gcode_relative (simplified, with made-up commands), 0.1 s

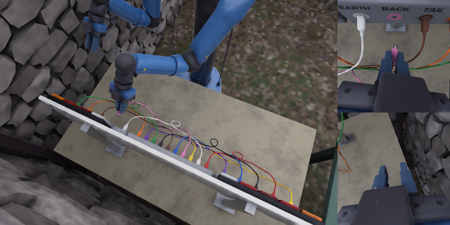R 465 -301 296, 67 0 -74, 0 -100 0, 26. L 615 2 268, 47 0 -88, 0 -100 0, 11. Base. Camera 743 393 1042, -27 -26 -93, -59 81 -5

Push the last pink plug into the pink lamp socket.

T2 G91 G1 X8.8 Y0.7 Z-0.5 A0.0 B-0.1 C2.5 S0.4
